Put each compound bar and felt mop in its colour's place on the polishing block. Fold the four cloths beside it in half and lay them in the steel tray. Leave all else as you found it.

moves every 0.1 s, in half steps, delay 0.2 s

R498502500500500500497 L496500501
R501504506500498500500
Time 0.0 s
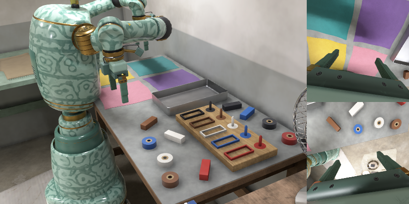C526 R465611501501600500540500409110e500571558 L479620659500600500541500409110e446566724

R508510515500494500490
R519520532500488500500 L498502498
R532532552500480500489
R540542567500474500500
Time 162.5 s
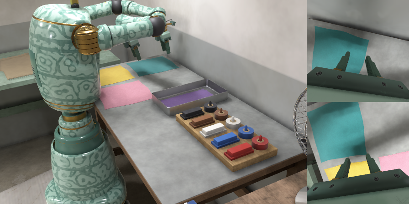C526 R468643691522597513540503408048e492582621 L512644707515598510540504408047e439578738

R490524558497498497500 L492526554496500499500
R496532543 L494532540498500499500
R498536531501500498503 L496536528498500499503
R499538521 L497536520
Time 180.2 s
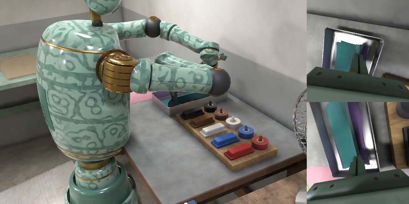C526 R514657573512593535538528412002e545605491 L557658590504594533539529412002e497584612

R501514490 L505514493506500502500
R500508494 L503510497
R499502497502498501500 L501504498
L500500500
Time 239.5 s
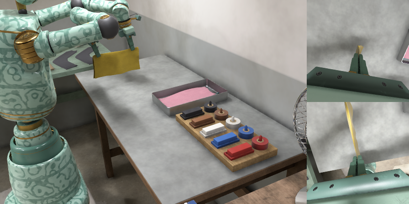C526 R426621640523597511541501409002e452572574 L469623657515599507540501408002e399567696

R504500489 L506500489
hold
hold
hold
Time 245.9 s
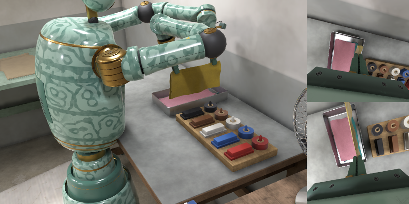C526 R517621568523597511541500409002e542571500 L560623586516598507541500409002e490567622

hold
hold
hold
hold
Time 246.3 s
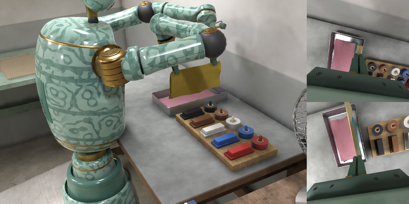C526 R517621568523597511541500409002e542571500 L560623586516598507541500409002e490567622

R499504497 L499504497
R499510497 L499510497
R498520495 L499520496
R498526493 L502526494
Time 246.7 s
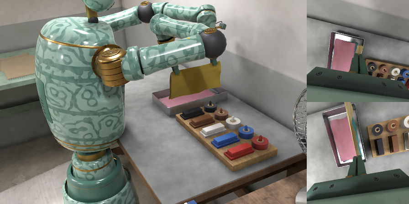C526 R517622568523597511541500409002e542572500 L560624586516598507541500409002e490568622

R498532493 L503532492
R498534493498502499500 L501532496
R496532499 L499532502
R494530504498500499500 L495530507499500497500
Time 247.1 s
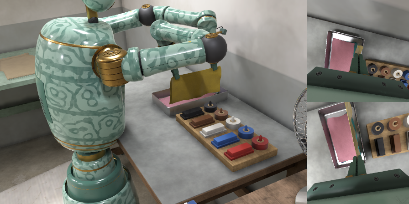C526 R517629567524597510540500409002e543576499 L560630584516598508541501409002e491572621

R492526512498498499500 L493526513497500497500
R489522517496500499500e497518531 L492520516494502498500
R488520521494500498500 L490518522494500498500
R489518524494500498500 L489518524495500496500
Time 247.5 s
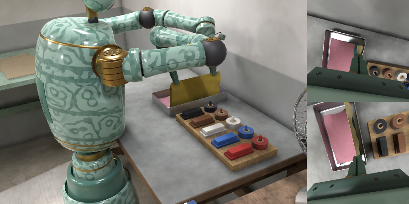C526 R515635569524597508540497408002e543580503 L559637587517598505540498408002e490575626

R487516525493500495500 L489516526493500495500
R487518525493500495500 L487518525492500497500
R486518527491500497500 L487520525491500497500
R487518525491500497500 L489518526491500495500
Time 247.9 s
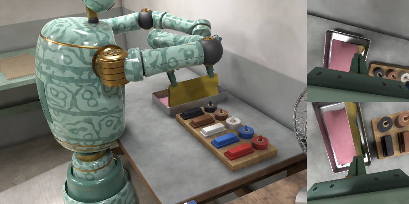C526 R513639575527596503540492409002e541581512 L557641593519598500540492409002e488578634

R487518525491498495500 L489518526489500494500
R487518525491498495500 L487518525489500496500
R486518527491500497500 L487520525489500496500
R487520525489500496500 L487520525489500494500
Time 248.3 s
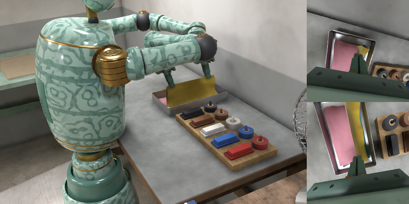C526 R511643580530595497540484410002e538581522 L555645598522597493540484410002e483582643

R487520525489500496500e477510545 L489520526489500494500
R487520523489500494500e476512544 L489520524489500494500
R487520523489500494500 L489520524489500494500
R487520523489500494500 L487520523489500494500
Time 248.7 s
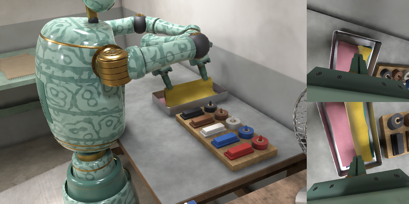C526 R509647585533594490539477411002e533582532 L553649602525596486539477411002e478587651

R487520523489500496500 L487520523487500495500
R488520521489500496500 L490520522487500495500
R489520519489500494500 L491520520489500494500
R491518518489500494500 L491518518489500494500
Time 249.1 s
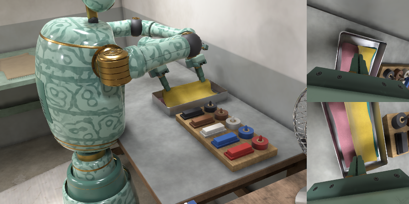C526 R507652590536592482538468413002e527584541 L550653607529593478538468413002e472593657

R491518514489500496500 L492518516489500494500
R493516513491500497500 L493516513489500496500
R495514509493500495500 L497512509493500495500
R496508505 L498508506496500499500
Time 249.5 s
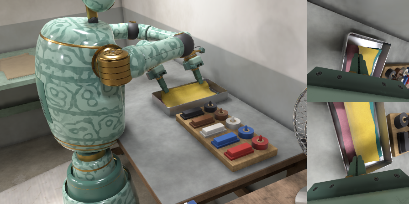C526 R505656593539589475537460416002e521586548 L549657611532590471537460416002e467597661

R497502501498500499500 L497502501498500499500
hold
hold
L500500500
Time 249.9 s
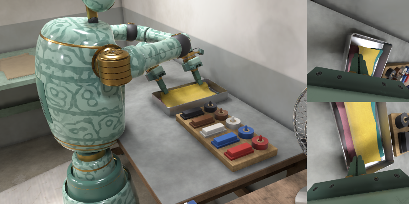C526 R505657594540588473536458417002e520587550 L548658612533589469537458417002e466598662

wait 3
R498496499 L501498498
hold
hold
L500498500
hold
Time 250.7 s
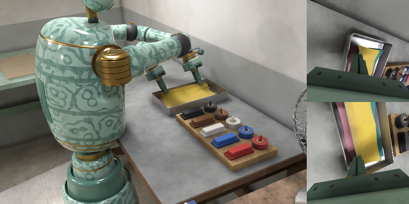C526 R505656594540588473536458417002e520586550 L549658611532589469537458417002e466598661

R499500497500500500516 L500498500500500500516
hold
hold
R500498500
hold
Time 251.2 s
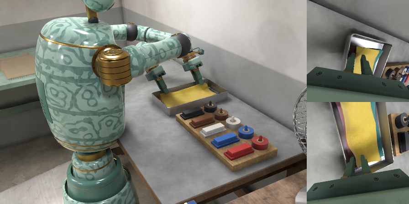C526 R505657594540588473536458417018e520586549 L549658612532589469537458417018e466598661

hold
R499496502 L498496499
R499492504 L497492501
R496486505 L496484505
R495476509 L494476511
R493468513e494484506 L493468513
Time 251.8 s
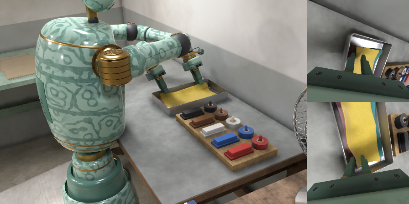C526 R505656594540588473536458417018e519585550 L549657612532589469537458417018e466598662

R493464514e491482507 L493464514
R491464514504500501504e497482501 L491462514504500501504
R491460514511500504500 L493460514511500504500
R494460511518500509509 L492462510518500509508
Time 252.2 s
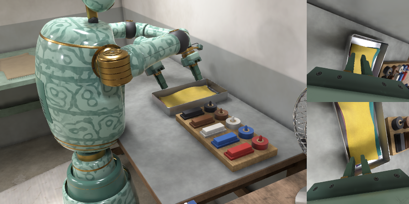C526 R503649597540588473536458417018e518581551 L547651615532589469537458417021e464593664

R497464508524500511500 L495462507526500511500
R496468505528500512507 L496466505529500513507
R496472505529500513500 L496470505527500514500
R497478503524500511500 L497476503523500513503
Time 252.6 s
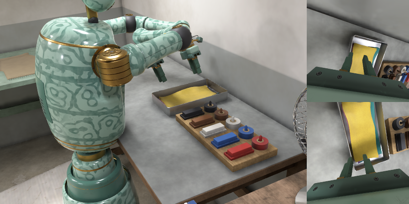C526 R502642599534593486539472412038e524579545 L546643617527595483539473412037e468584662

R497484501516500508500 L497484501516500508500
R497490501 L497492501509500503500
R497496501504500501500 L497496501
R497500501500500500503
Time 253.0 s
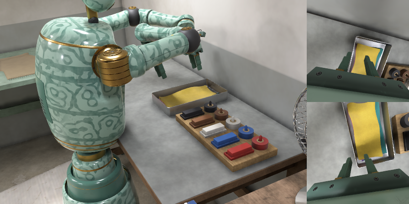C526 R502637600528596501540489409038e528579540 L546639618520598497540489409040e472578657

R500500500500500500500
hold
hold
hold
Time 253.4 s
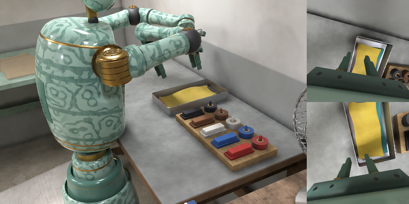C526 R502637600528596501540490409041e528579540 L546639618520598497540489409040e472577657

R499496497 L492496506502500501503
R498492495500500500510 L485490514502500501513
R496484492502500501500e505496493 L473480527502500501500
R494476492504500501517 L461474537504500501511
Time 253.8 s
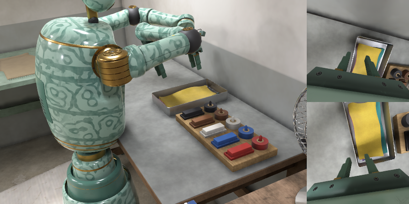C526 R502637599528596501540490409046e528579539 L544638619520598498540490409053e471577658

R493468489504500501500 L453468547e455484537
R490464486504500501513 L450466550504500501511e450484537
R491460484504500501500 L449464552503500503500
R492458482506500502513 L448466549505500504511
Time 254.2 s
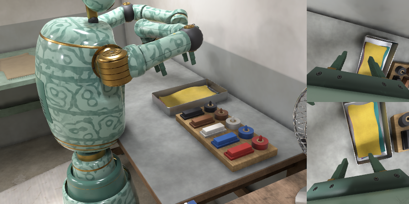C526 R500631597527596504540492409076e530575537 L536632628520598500540492409075e462573666

R493456483506500502500 L450466550505500504500
R493456485503500503512 L450466550506500502511
R493458485503500503500e504474484 L450466552504500501500
R491460484504500501507e504478484 L450466550503500503510
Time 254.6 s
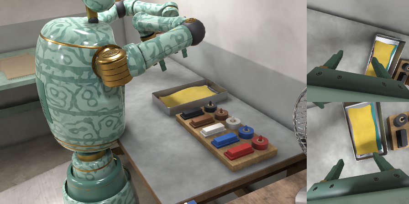C526 R499622594525597507541496409101e531568533 L526625639518598504540496408097e451569672

R495466485504500501500 L453466547505500504500
R493472489504500501503 L457470542506500502503
R496482492 L467478533
R497488497 L479486522
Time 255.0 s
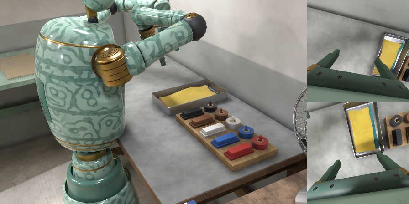C526 R497614591524597510541500409110e532564530 L515618650517598507540499408110e440565676

R499494497 L490492509501500503500
hold
hold
L498500499
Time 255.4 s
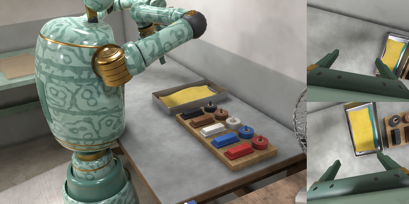C526 R497613591524597510541500409110e532563529 L513616652516598507540500408110e437565677

hold
hold
hold
hold
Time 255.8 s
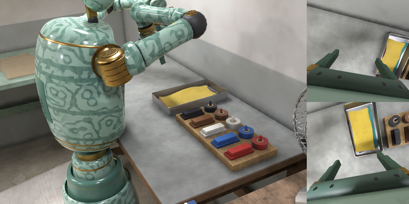C526 R497613591524597510541500409110e532563529 L513616652516598507540500408110e437565677

hold
hold
hold
hold
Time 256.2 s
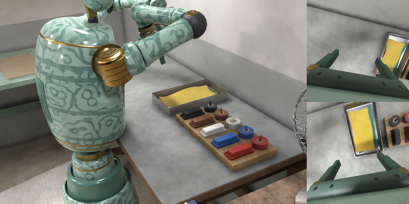C526 R497613591524597510541500409110e532563529 L513616652516598507540500408110e437565677

hold
hold
hold
hold
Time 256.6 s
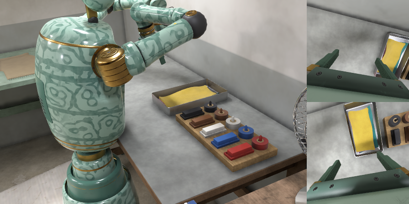C526 R497613591524597510541500409110e532563529 L513616652516598507540500408110e437565677

done
